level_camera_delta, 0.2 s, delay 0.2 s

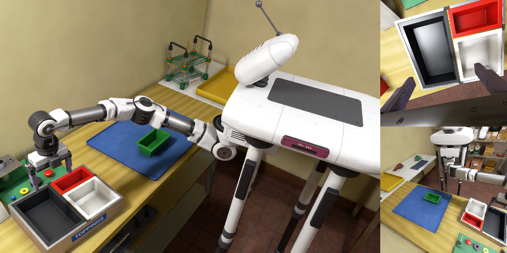R -379 812 764, 0 100 -1, 64 1 77, 110. Base. Camera 1039, 7 58 81, 99 -11 0

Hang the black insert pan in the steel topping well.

done
